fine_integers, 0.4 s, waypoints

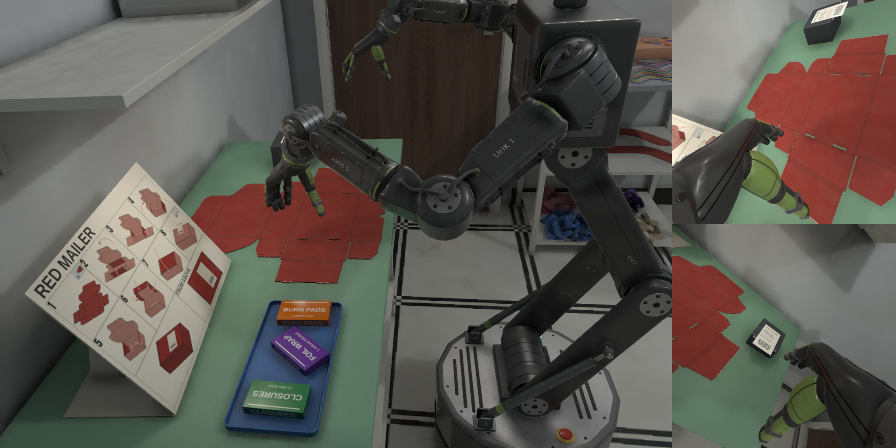R 458 -374 1060, 0 0 -100, 100 0 0, 96, tips 15 -12 123, 21 106 124, 4 106 125, -13 107 122, -28 104 102. L 556 186 959, -17 4 -99, -79 59 16, 96, tips 15 12 123, 21 -106 124, 4 -106 125, -13 -107 122, -28 -104 102. Base. Camera 308 1133 1517, 16 -83 -53, -99 -13 -8
45847,-37374,105979,-22204,-22197,-8,9600,1494,-1203,12307,2111,10564,12424,394,10633,12532,-1255,10668,12163,-2815,10436,10223,55607,18610,95943,13495,-26847,-1629,9600,1503,1196,12309,2112,-10564,12424,399,-10619,12530,-1256,-10691,12154,-2814,-10437,10222,0,0,0

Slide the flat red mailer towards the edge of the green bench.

45918,-36614,105729,-22074,-21869,-299,9600,1492,-1200,12307,2112,10562,12425,393,10631,12533,-1256,10666,12164,-2816,10434,10224,54930,29867,89193,11871,-28467,-1959,9600,1501,1195,12310,2112,-10563,12425,399,-10616,12531,-1257,-10692,12153,-2815,-10435,10223,-5,-16,4
